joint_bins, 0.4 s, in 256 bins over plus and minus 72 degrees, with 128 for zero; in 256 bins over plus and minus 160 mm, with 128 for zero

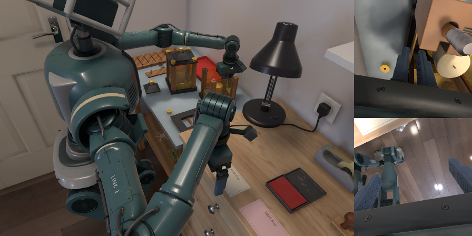R joints 112 92 -88 135 -72 108 -134, 269 -349 1033, 0 -1 -100, 0 -100 1, 110. L joints 78 25 -81 54 80 -86 -62, 609 216 856, 1 -2 -100, -100 0 -1, 13. Torso joints 364. Base. Camera 64 -730 1597, 22 71 -67, 95 -30 0

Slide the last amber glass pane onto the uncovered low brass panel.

128 128 128 128 128 128 128 255 140 129 134 132 131 112 130 31 128 128 128 128
